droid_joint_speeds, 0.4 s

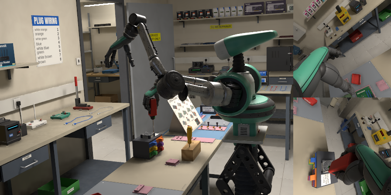R joints 72 50 -59 84 88 -71 -23, 564 -214 300, 1 -3 -100, 63 77 -2, 35, tips 14 21 124, 22 71 125, 5 72 125, -12 64 122, -28 67 109. L joints 105 48 -45 78 68 -113 19, 482 331 624, 0 0 -100, -100 1 0, 96, tips 15 12 123, 21 -106 124, 4 -106 125, -13 -107 122, -28 -104 102. Torso joints 405. Base. Camera -283 1816 763, 39 -90 -18, -92 -39 -6

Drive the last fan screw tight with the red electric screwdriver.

[0.01, 0.00, -0.01, 0.01, -0.03, -0.01, 0.05, 0.79, 0.003, -0.002, 0.000, 0.000, 0.000, 0.000, 0.000, 0.000, 0.000, 0.002, -0.004, 0.000, 0.000, 0.000, 0.000, 0.00, 0.00, 0.00, 0.00, 0.00, 0.00, 0.00, 0.00, 0.000, 0.000, 0.000, 0.000, 0.000, 0.000, 0.000, 0.000, 0.000, 0.000, 0.000, 0.000, 0.000, 0.000, 0.000, 0.000, 0.000, 0.000, 0.000]
